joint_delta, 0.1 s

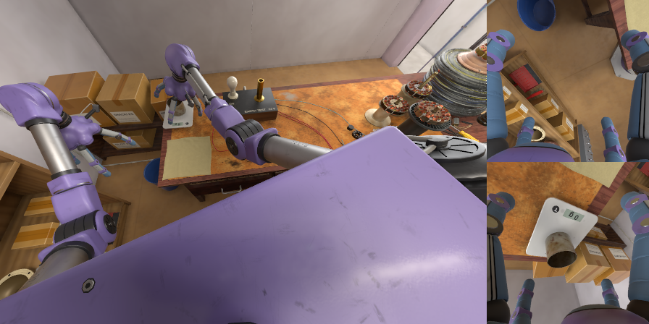R joints 50 -16 52 33 -100 -11, 796 -3 158, 28 28 -92, 55 74 39, 195, tips 0 -110 179, 110 0 179, 0 110 179, -110 0 179. L joints 36 12 81 119 161 -163, 648 351 166, 0 0 -100, 0 -100 0, 195, tips 0 110 179, 110 0 179, 0 -110 179, -110 0 179. Camera 78 -27 750, 42 -20 -88, -42 -91 0

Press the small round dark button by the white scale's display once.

done
